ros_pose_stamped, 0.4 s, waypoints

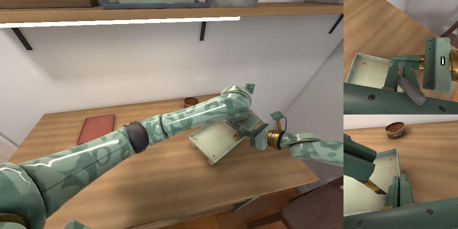R 619 -132 64, 50 73 -47, 82 -57 -1, 2. L 592 -120 132, 54 -38 -75, -57 -82 0, 10. Base. Head 19 43. Camera 178 26 497, 69 24 -68, 32 -95 0
right_pose: {position: {x: 0.6191, y: -0.1317, z: 0.0639}, orientation: {x: -0.761, y: -0.393, z: -0.455, w: 0.243}}
right_gripper: {position: 0.0020}
left_pose: {position: {x: 0.5921, y: -0.1202, z: 0.1322}, orientation: {x: 0.892, y: -0.281, z: 0.337, w: 0.109}}
left_gripper: {position: 0.0103}
base: {forward: 0.0000, left: 0.0000, turn_left: 0.000}
head: {pan: 0.331, tilt: 0.752}

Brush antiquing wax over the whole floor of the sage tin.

right_pose: {position: {x: 0.6195, y: -0.1312, z: 0.0624}, orientation: {x: -0.763, y: -0.393, z: -0.452, w: 0.245}}
right_gripper: {position: 0.0000}
left_pose: {position: {x: 0.6430, y: -0.0391, z: 0.1295}, orientation: {x: 0.892, y: -0.281, z: 0.339, w: 0.105}}
left_gripper: {position: 0.0000}
